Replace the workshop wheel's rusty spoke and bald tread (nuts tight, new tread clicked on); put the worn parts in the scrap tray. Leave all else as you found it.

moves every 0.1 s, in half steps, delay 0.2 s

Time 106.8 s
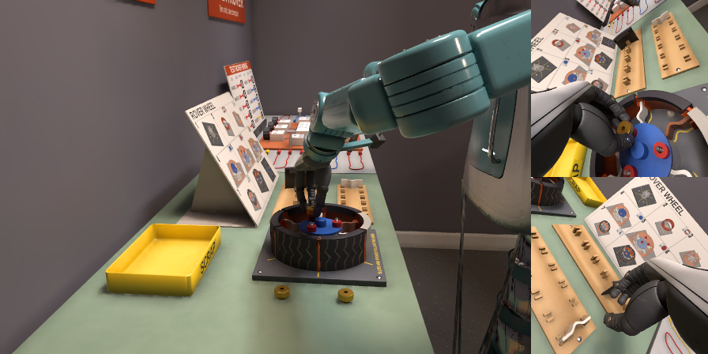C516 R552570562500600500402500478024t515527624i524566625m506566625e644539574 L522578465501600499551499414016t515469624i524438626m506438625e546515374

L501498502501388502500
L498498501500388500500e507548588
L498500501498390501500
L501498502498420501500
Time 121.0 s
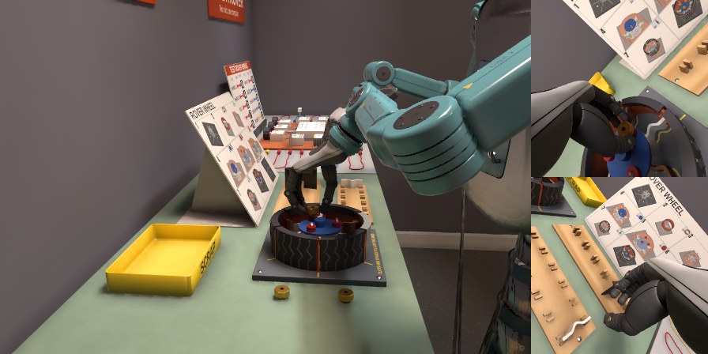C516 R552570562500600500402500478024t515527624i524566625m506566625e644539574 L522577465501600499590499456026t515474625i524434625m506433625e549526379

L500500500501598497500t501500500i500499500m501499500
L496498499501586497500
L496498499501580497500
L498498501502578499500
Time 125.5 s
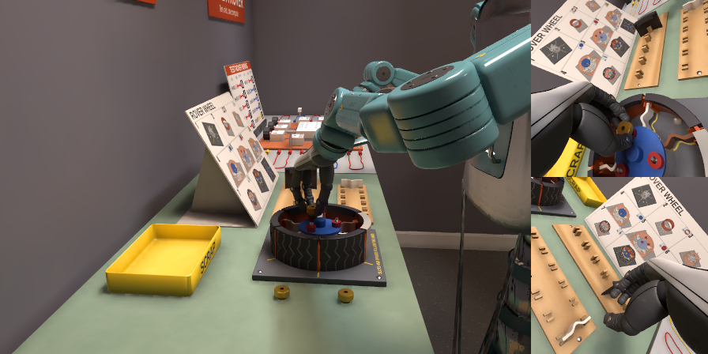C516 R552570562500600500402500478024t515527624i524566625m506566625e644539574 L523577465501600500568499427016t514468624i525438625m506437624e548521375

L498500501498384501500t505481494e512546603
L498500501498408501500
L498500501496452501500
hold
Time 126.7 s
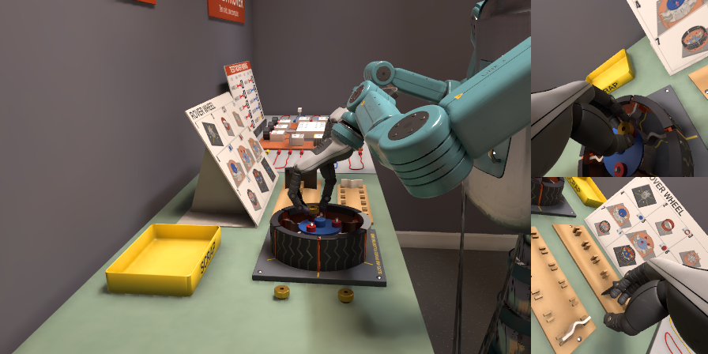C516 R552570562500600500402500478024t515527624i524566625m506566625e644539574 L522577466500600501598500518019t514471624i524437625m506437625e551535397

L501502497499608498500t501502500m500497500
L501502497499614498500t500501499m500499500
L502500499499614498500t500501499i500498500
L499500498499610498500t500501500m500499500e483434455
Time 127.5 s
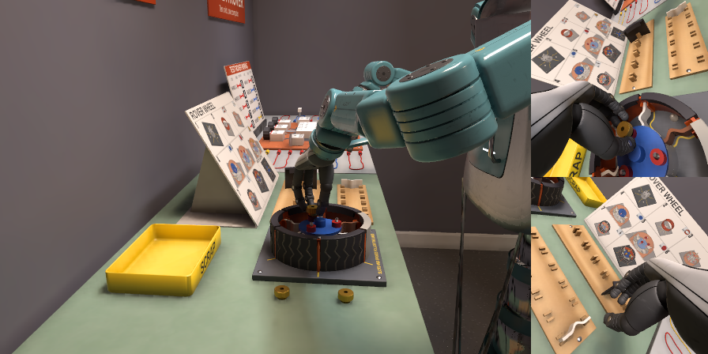C516 R552570562500600500402500478024t515527624i524566625m506566625e644539574 L523577465500600499543499410027t514474624i524433625m506433625e546516374

L496500501499578498500
L499500503500582500500
L501500502502594499500
L501500502502606499500
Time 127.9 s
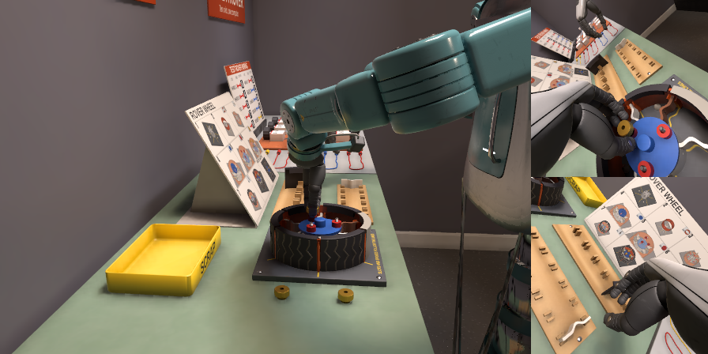C516 R552570562500600500402500478024t515527624i524566625m506566625e644539574 L522577465500600499488499401027t514474624i524432625m506432625e543512378

L501498502500614500500
L501500502498614501500
L501500502498614501500e504478637
L500500500498614501500
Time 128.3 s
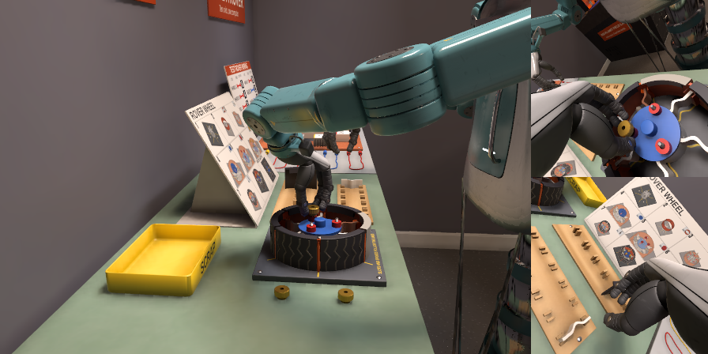C516 R552570562500600500402500478024t515527624i524566625m506566625e644539574 L522577465500600500418500443027t514474624i524432625m506432625e541514403

L500498500499614503500
L500498500497614503500
L499500498497614503500
L497500499497604503500
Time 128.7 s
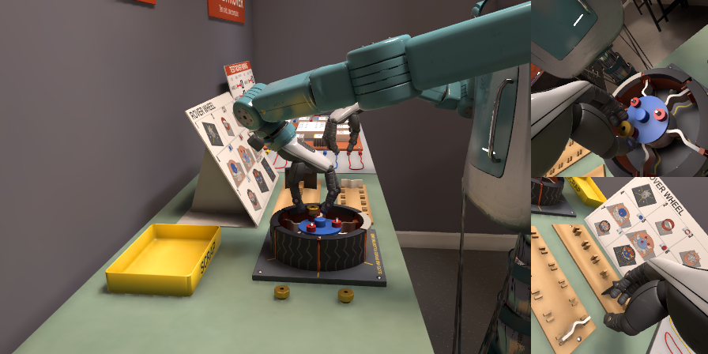C516 R552570562500600500402500478024t515527624i524566625m506566625e644539574 L522577466501600501401500511027t514474624i524432625m506432625e544511423

L497500499497564503500
L497500499497524503500
hold
hold
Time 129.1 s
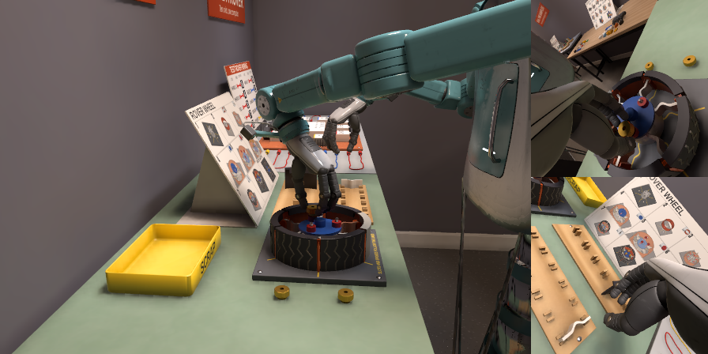C516 R552570562500600500402500478024t515527624i524566625m506566625e644539574 L522577466500600500429500571027t514474624i524432625m506432625e548509433

L500500500500500500500
L500500500500498500500t501495500i500504500m500504500
L500500500500496500500
L500500500500496500500i500504500
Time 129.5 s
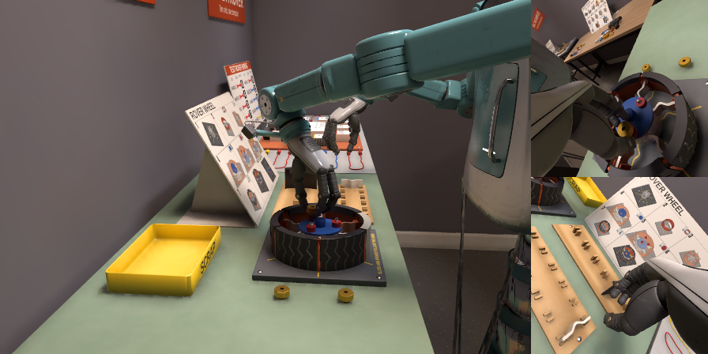C516 R552570562500600500402500478024t515527624i524566625m506566625e644539574 L522577466500600500431500572027t514474624i524432625m506432625e548509433

L500500500500488500500t500501500i500505500m500504500
L500500500500452500500
L500500500500412500500t500496499i499501500m500501500
L498502501502390499500t501487497i499503498m500503498e474508437
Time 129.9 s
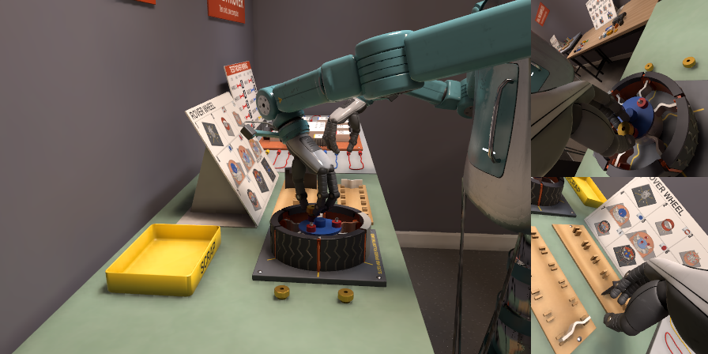C516 R552570562500600500402500478024t515527624i524566625m506566625e644539574 L522577466499600500425500566020t515472624i524437626m506436625e548510433

L498502501502386499500t502481494i498507497m500506497
L499500498500388500500t502480494i498509497m500508497
L502500499500388500500i498510497m500509496e479520368
L502500499502386499500
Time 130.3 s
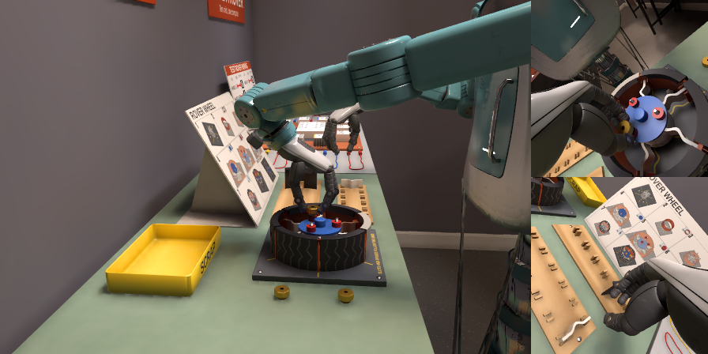C516 R552570562500600500402500478024t515527624i524566625m506566625e644539574 L522577465499600499400499494017t515469624i524437625m506436625e544512422

L500500500502386499500
L500500500502386499500e511506379
L500500500502388499500
L500500500502398499500
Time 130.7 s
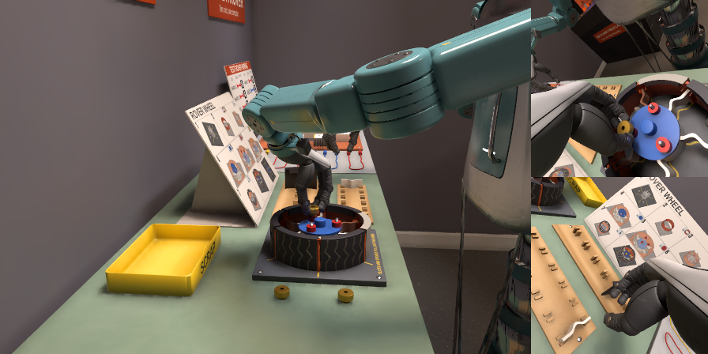C516 R552570562500600500402500478024t515527624i524566625m506566625e644539574 L522577465499600499436499423017t515469624i524437625m507437624e542516394

L500500500502410499500
L500500500502416499500e512496458
L500500500502418499500
L501500502502418499500
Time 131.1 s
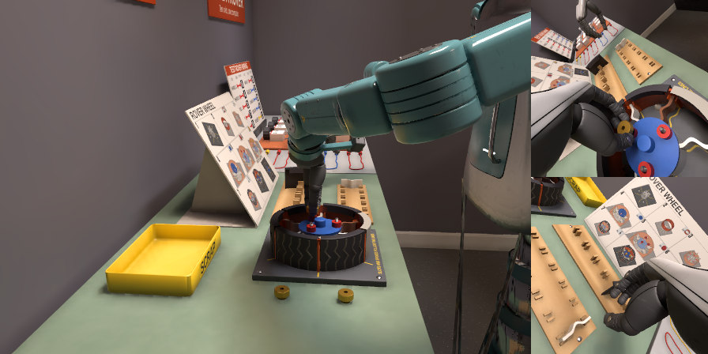C516 R552570562500600500402500478024t515527624i524566625m506566625e644539574 L522577465500600499502499400017t515469624i524437625m507437624e544514377

L501500502500412500500
L501500502500398500500
L498500501501388502500
L498500501501384502500
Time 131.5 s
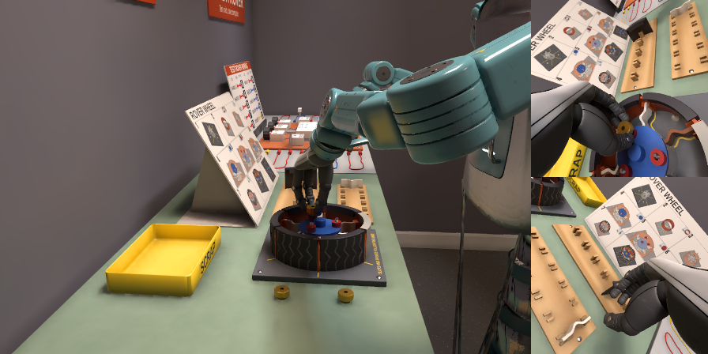C516 R552570562500600500402500478024t515527624i524566625m506566625e644539574 L523577465501600499560499420017t515469624i524437625m507437624e547518374

L498498501500384500500
L498500501498386501500e510542602
L498500501498410501500
L500498500498454501500
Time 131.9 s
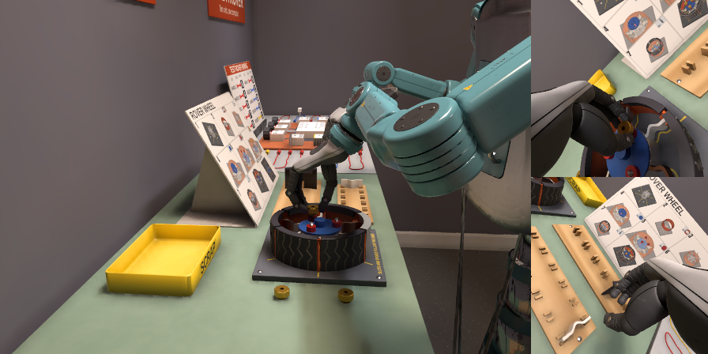C516 R552570562500600500402500478024t515527624i524566625m506566625e644539574 L523577465501600501600499500017t515469624i524438625m507437624e550533391

L500498500498486501500
hold
Lt504481493m499508497
Lt503485496i499507498m499506498
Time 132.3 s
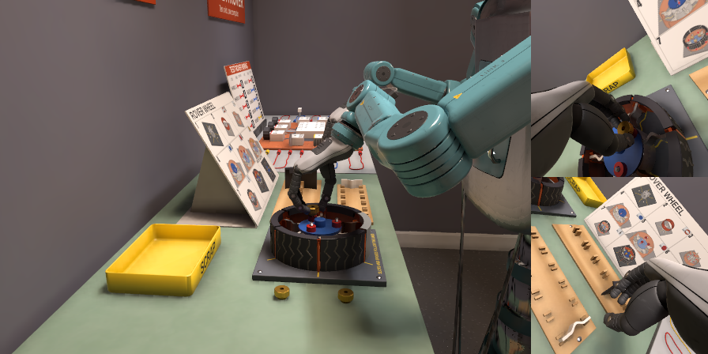C516 R552570562500600500402500478024t515527624i524566625m506566625e644539574 L523577466500600501598500520017t514469624i524438625m507437624e551535397

L497500499498502501500t501495499i500502499m500502499
L497500499500504500500t499501500i500499500m501500500
L498500501500504500500t499501500m501499500
L500500500500512500500t499501500i500498500m500498500
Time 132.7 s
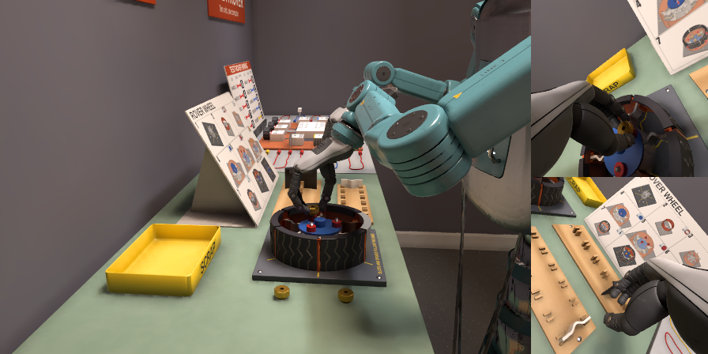C516 R552570562500600500402500478024t515527624i524566625m506566625e644539574 L522577465500600500598500519019t515471624i524437625m506437624e551534397

L500500500500548500500t500501500i500497500m500497500
L499500498500588500500t500502500m500497500e488466418
L499502498500610500500t500502499
L501500497499614498500m500500499
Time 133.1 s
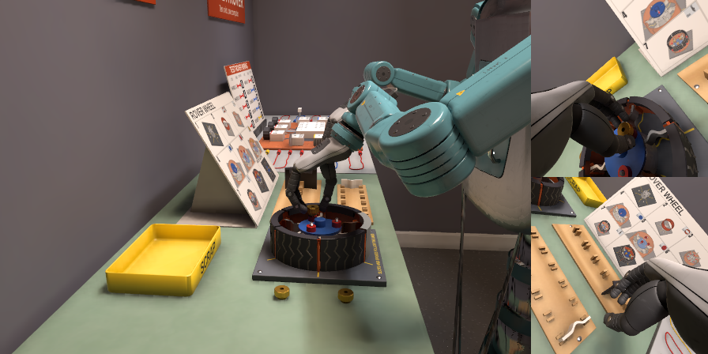C516 R552570562500600500402500478024t515527624i524566625m506566625e644539574 L522577466500600500600500495023t515473625i524435625m507434625e551533393

L502500499499612498500m500501500e489442432
L502500499501610497500t500501500i500499500m500500501
L500500500501598497500m500499501e478430478
L497498499502586499500i500499500
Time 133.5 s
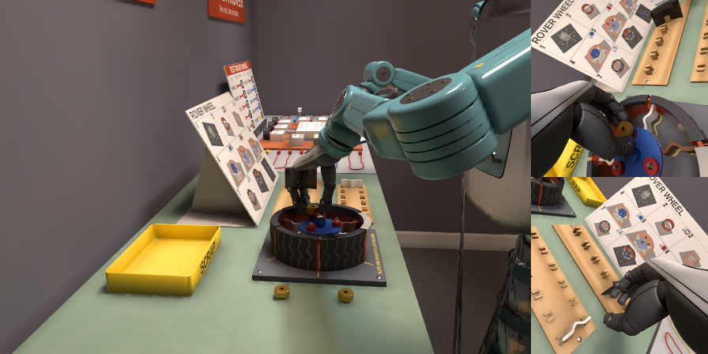C516 R552570562500600500402500478024t515527624i524566625m506566625e644539574 L523577465500600498566499424026t515474624i524434625m507434624e548523376

L497498499502580499500i500499500m500499500
L498500501501578497500
L498500501501578497500
L498500501502582499500
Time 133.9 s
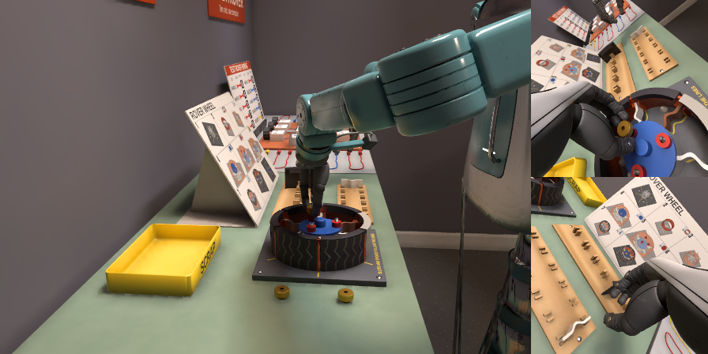C516 R552570562500600500402500478024t515527624i524566625m506566625e644539574 L522577465500600499509499400027t514475624i524432625m507432625e544511375

L501500502500594500500
L501500502500606500500
L501498502500612500500
L501500502500614500500e493486628
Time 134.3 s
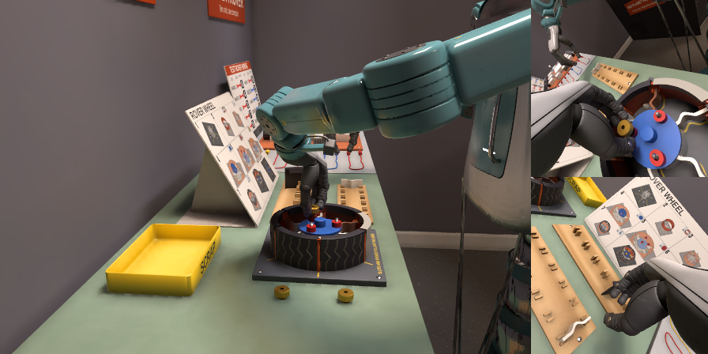C516 R552570562500600500402500478024t515527624i524566625m506566625e644539574 L522577465500600499448499415028t514475624i524432625m507432625e542514385

L501500502498616501500
L500500500498614501500
L500500500498614501500
L500498500497614503500
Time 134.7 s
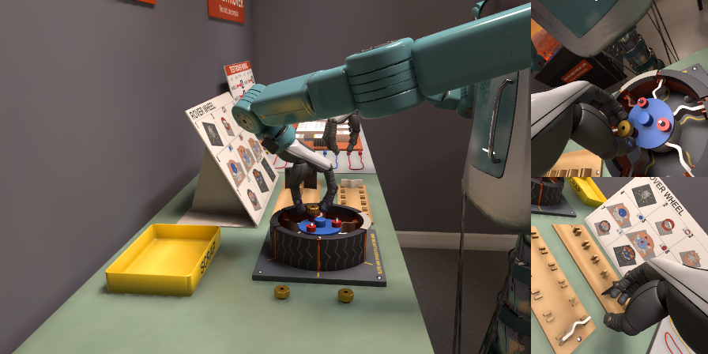C516 R552570562500600500402500478024t515527624i524566625m506566625e644539574 L522577466500600501402501481028t514475624i524432625m507432625e541512410

L500498500497614503500
L499500498497604503500
L497500499499564503500
L497500499499524503500
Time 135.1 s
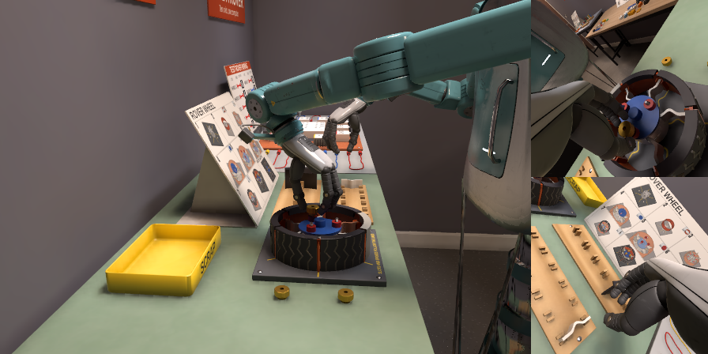C516 R552570562500600500402500478024t515527624i524566625m506566625e644539574 L523577466501600501424500564028t514475624i524432625m507432625e548510433

hold
hold
hold
Lt501495500i500504500m500505500
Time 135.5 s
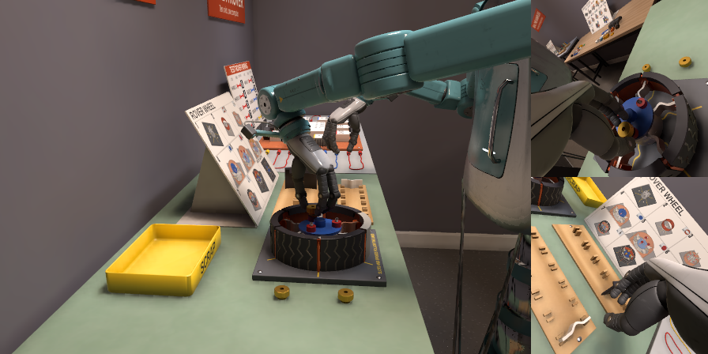C516 R552570562500600500402500478024t515527624i524566625m506566625e644539574 L522577465500600500431500572028t514475624i524432625m507432625e548509433

L500500500500496500500t501491500
L500500500500494500500t500497500i500504500m500505500
L500500500500488500500t500503500i500504500
L500500500500452500500t500503500i500504500m499500500
L498500501500412500500t501496499i499500500m499502499
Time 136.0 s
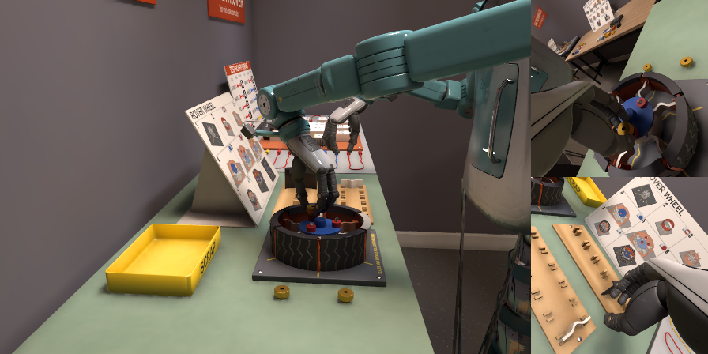C516 R552570562500600500402500478024t515527624i524566625m506566625e644539574 L522577466500600500429500571020t515471624i524435625m507436626e548510433

L498502501500392500500t501487498i499504499m499506498e475506441
L500502500500388500500t502481495i498507497m500509496
L500500500500386500500t502481494i498510497m500510496
L500500500502386499500t502481494i498510497m500511496
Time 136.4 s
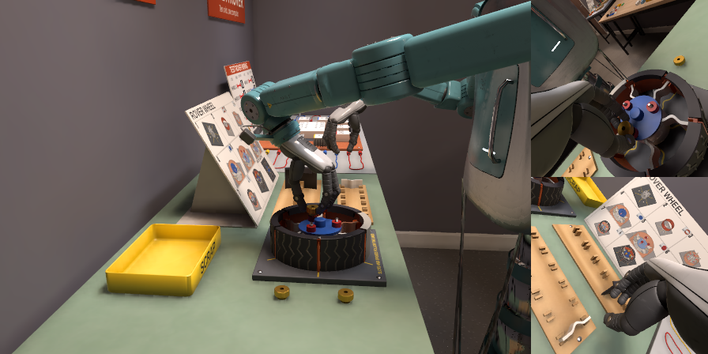C516 R552570562500600500402500478024t515527624i524566625m506566625e644539574 L522577466499600499401499515018t515469624i524437625m506437625e543511422

L500500500502386499500e492516364
L500500500502386499500
L499500498502386499500
L499500498503388501500
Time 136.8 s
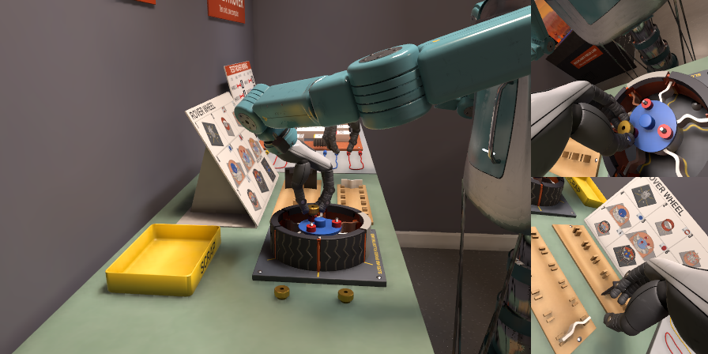C516 R552570562500600500402500478024t515527624i524566625m506566625e644539574 L522577465500600499416499446016t516469624i524437625m507438625e541515401

L500500500501398502500e514486418
L502500499502410499500
L502500499502416499500e512496458
L502500499502418499500
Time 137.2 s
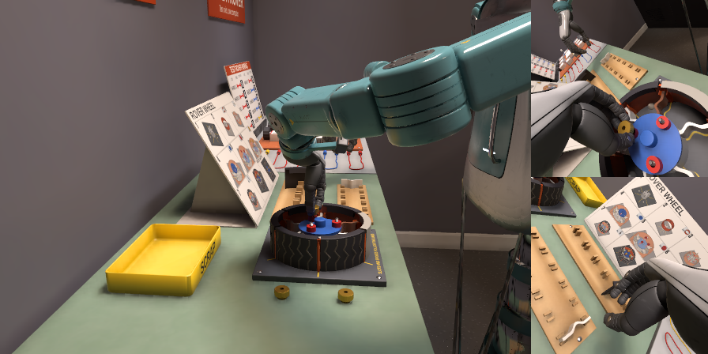C516 R552570562500600500402500478024t515527624i524566625m506566625e644539574 L522577465500600498480498402016t516469624i524437625m507438625e544515380

L503500501502420499500
L503502501500412500500
L501500502500398500500
L501500502500388500500
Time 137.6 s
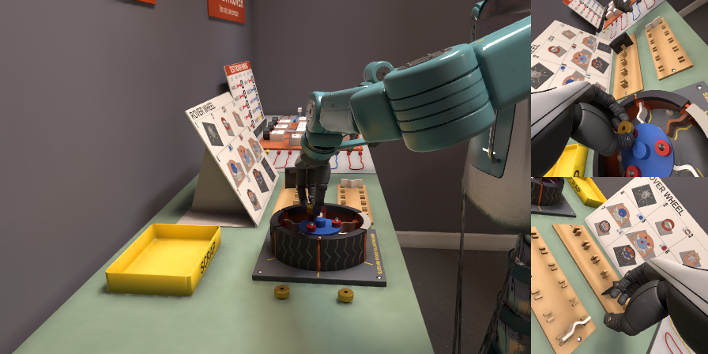C516 R552570562500600500402500478024t515527624i524566625m506566625e644539574 L522577465501600500545499411016t515469624i524437625m507438625e547518374

L499500503501386502500
L499500503501386502500e507550588
L499500503498386501500
L501500502498410501500
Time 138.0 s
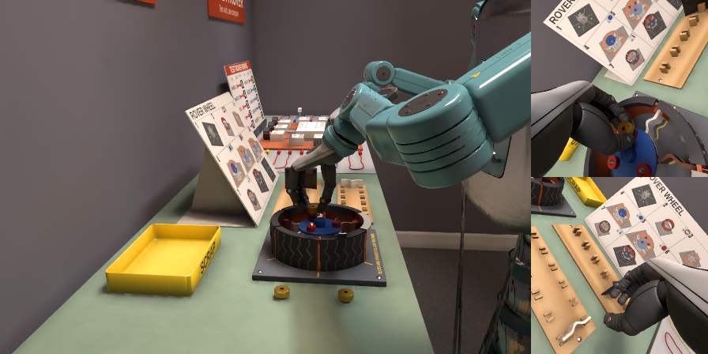C516 R552570562500600500402500478024t515527624i524566625m506566625e644539574 L522577465501600500592499460016t515469624i524438625m507438625e549528381

L500498500498452501500
Lt502479493i499508498
L500500500
hold
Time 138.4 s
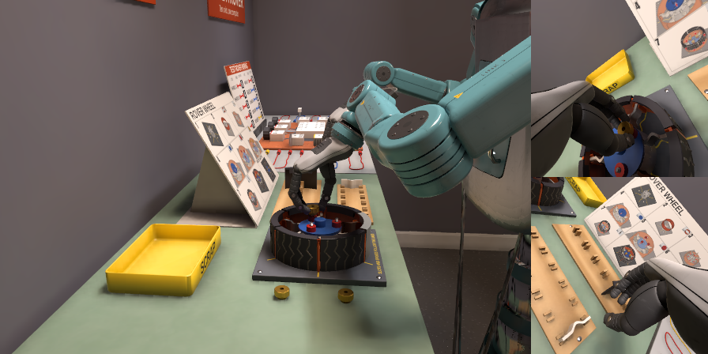C516 R552570562500600500402500478024t515527624i524566625m506566625e644539574 L522577465500600501598500520016t514470624i524438625m506438625e551535397

Lt502484495i499506498m499507497
L500500500498502501500t501495499i499502499m500503499
L498500501500504500500t500501500i500499500m500499500
L498500501499506498500t500501500i500499500
L500500500499512498500t500501500i500498500m500498500
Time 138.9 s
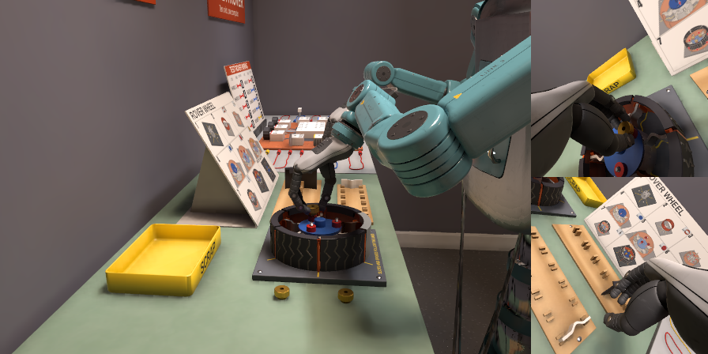C516 R552570562500600500402500478024t515527624i524566625m506566625e644539574 L522577465500600501598500520017t515470624i524438625m506438625e551535397

L500500500500548500500t500502500i500497500m500498500e490480455
L500500500500588500500t500504500i500495500m500495500
L501502497500610500500
L501502497500614500500e491446413
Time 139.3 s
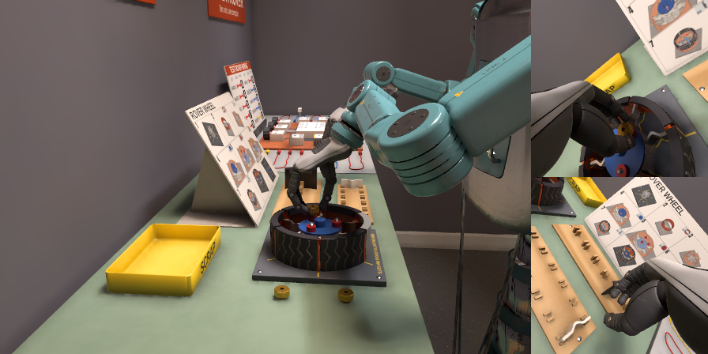C516 R552570562500600500402500478024t515527624i524566625m506566625e644539574 L522577466500600500600500504022t514472625i524436625m506435626e550533393

L502500499499612498500t501500500
L500500500501610497500
L500500500501598497500e480434477
L497498499502586499500
